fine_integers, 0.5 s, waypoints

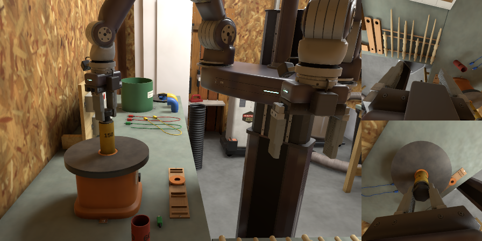R 455 -284 289, -1 1 -100, -98 -19 1, 36. L 388 247 334, 1 0 -100, 71 -70 0, 94. Base. Camera 882 388 541, -71 -63 -32, -67 74 3
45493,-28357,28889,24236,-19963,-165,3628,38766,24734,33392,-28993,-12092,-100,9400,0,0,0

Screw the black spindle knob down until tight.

45546,-28330,28868,9404,-30004,-72,3124,38801,24739,33381,-28999,-12095,-92,9400,-5,18,3
